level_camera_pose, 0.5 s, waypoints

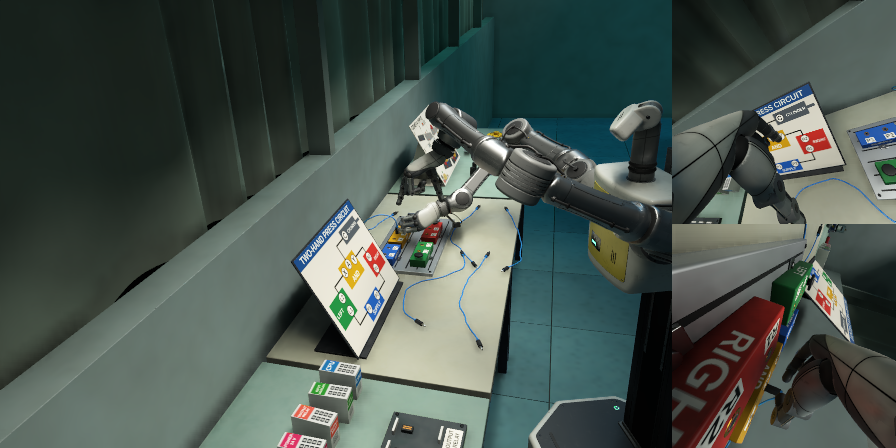R 162 832 1856, -83 34 45, -48 0 -88, 9, tips 17 33 122, 18 69 123, 7 48 75, -11 45 67. L 189 590 1503, 0 100 0, 100 0 2, 73, tips 9 10 133, 17 -111 135, 7 -47 80, -11 -44 71. Base. Camera 899, -3 40 92, 100 8 0
R540708714417534545452500412009t500500500i500500500m500500500r500500500 L547648626500600500600500502073t500500500i500500500m500500500r500500500 B500500500

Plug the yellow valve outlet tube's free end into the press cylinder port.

R552692708421543543452499412012t500497500i500502500m500499506r500499503 Li500498500
